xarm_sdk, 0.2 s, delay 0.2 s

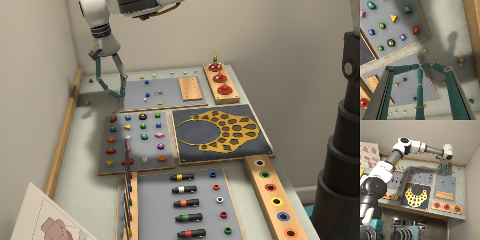R -393 -619 49, 6 15 -99, -88 -46 -12, 7, tips 0 -9 200, 9 6 200, -9 5 200. Base. Camera 787 -716 658, -83 21 -53, 27 96 -4
arm.set_servo_cartesian([-393.1, -619.1, 48.6, -172.9, 5.8, -61.9])
arm.set_gripper_position(33)
arm.move_thumb(0.0, -8.6, 199.5)
arm.move_index(8.9, 5.9, 200.2)
arm.move_middle(-8.6, 5.3, 199.9)
base.move(0.0, 0.0, 0.0)

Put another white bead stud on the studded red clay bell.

arm.set_servo_cartesian([-410.8, -521.0, 56.2, -154.8, 12.1, -46.9])
arm.set_gripper_position(0)
arm.move_thumb(0.0, -9.1, 199.5)
arm.move_index(2.2, 5.1, 198.6)
arm.move_middle(-2.2, 5.2, 198.0)
base.move(0.1, 0.0, 0.0)
